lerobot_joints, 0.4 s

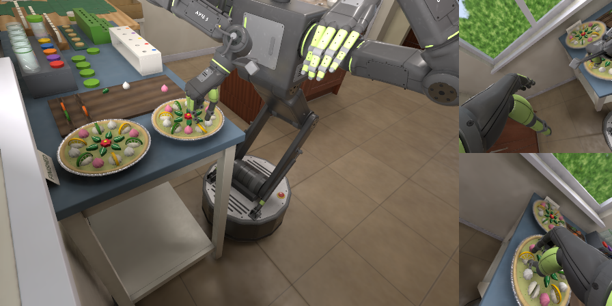R joints 110 0 -102 105 72 -93 122, 419 70 933, 3 1 -100, 96 -28 3, 8, tips 15 29 124, 15 60 126, 7 44 67, -10 41 59, -22 40 53. L joints 113 76 -51 128 104 -112 53, 297 308 1145, 0 0 -100, -100 0 0, 96, tips 15 12 123, 21 -106 124, 4 -106 125, -13 -107 122, -28 -104 102. Torso joints 339. Base. Camera 809 503 1339, -57 -47 -68, -69 72 8
{"right_j1.pos": 109.7, "right_j2.pos": 0.3, "right_j3.pos": -101.9, "right_j4.pos": 105.3, "right_j5.pos": 72.1, "right_j6.pos": -92.6, "right_j7.pos": 121.6, "right_grip.pos": 9, "right_thumb_x.pos": 14.8, "right_thumb_y.pos": 28.5, "right_thumb_z.pos": 124.2, "right_index_x.pos": 15.4, "right_index_y.pos": 60.4, "right_index_z.pos": 126.1, "right_middle_x.pos": 6.6, "right_middle_y.pos": 43.6, "right_middle_z.pos": 66.8, "right_ring_x.pos": -9.7, "right_ring_y.pos": 41.2, "right_ring_z.pos": 58.6, "right_little_x.pos": -22.1, "right_little_y.pos": 40.3, "right_little_z.pos": 53.4, "left_j1.pos": 112.9, "left_j2.pos": 76.4, "left_j3.pos": -50.8, "left_j4.pos": 127.8, "left_j5.pos": 103.5, "left_j6.pos": -112.0, "left_j7.pos": 52.9, "left_grip.pos": 100, "left_thumb_x.pos": 15.1, "left_thumb_y.pos": 12.0, "left_thumb_z.pos": 123.1, "left_index_x.pos": 21.1, "left_index_y.pos": -105.7, "left_index_z.pos": 124.2, "left_middle_x.pos": 4.0, "left_middle_y.pos": -106.2, "left_middle_z.pos": 125.3, "left_ring_x.pos": -12.5, "left_ring_y.pos": -106.9, "left_ring_z.pos": 121.5, "left_little_x.pos": -28.1, "left_little_y.pos": -104.4, "left_little_z.pos": 102.2, "t1.pos": 339.0, "forward.pos": 0.0, "left.pos": 0.0, "turn_left.pos": 0.0}

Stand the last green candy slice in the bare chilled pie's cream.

{"right_j1.pos": 111.3, "right_j2.pos": 4.2, "right_j3.pos": -100.9, "right_j4.pos": 105.6, "right_j5.pos": 73.1, "right_j6.pos": -92.2, "right_j7.pos": 117.8, "right_grip.pos": 9, "right_thumb_x.pos": 14.8, "right_thumb_y.pos": 30.7, "right_thumb_z.pos": 124.3, "right_index_x.pos": 15.4, "right_index_y.pos": 63.4, "right_index_z.pos": 125.1, "right_middle_x.pos": 6.6, "right_middle_y.pos": 44.0, "right_middle_z.pos": 73.5, "right_ring_x.pos": -9.7, "right_ring_y.pos": 40.4, "right_ring_z.pos": 63.9, "right_little_x.pos": -21.4, "right_little_y.pos": 39.4, "right_little_z.pos": 58.3, "left_j1.pos": 113.0, "left_j2.pos": 76.2, "left_j3.pos": -50.8, "left_j4.pos": 127.7, "left_j5.pos": 103.5, "left_j6.pos": -112.2, "left_j7.pos": 53.0, "left_grip.pos": 100, "left_thumb_x.pos": 15.1, "left_thumb_y.pos": 12.0, "left_thumb_z.pos": 123.1, "left_index_x.pos": 21.1, "left_index_y.pos": -105.6, "left_index_z.pos": 124.2, "left_middle_x.pos": 4.0, "left_middle_y.pos": -106.2, "left_middle_z.pos": 125.3, "left_ring_x.pos": -12.5, "left_ring_y.pos": -106.9, "left_ring_z.pos": 121.5, "left_little_x.pos": -28.1, "left_little_y.pos": -104.4, "left_little_z.pos": 102.2, "t1.pos": 338.4, "forward.pos": 0.0, "left.pos": 0.0, "turn_left.pos": 0.0}
